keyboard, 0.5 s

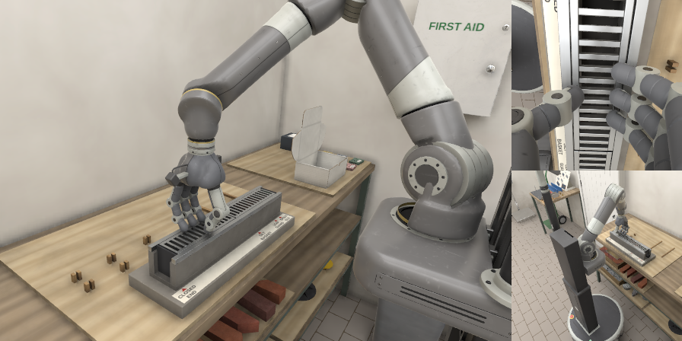R -106 396 699, 0 100 0, -84 0 55, 27, tips 0 -26 175, 30 24 177, 0 24 177, -30 23 177. Base. Camera 542, 2 35 94, 100 -7 0

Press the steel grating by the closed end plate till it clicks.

> r91 w1 z73 thumb 0 -34 0 index 0 32 0 middle 0 34 0 ring 0 32 0
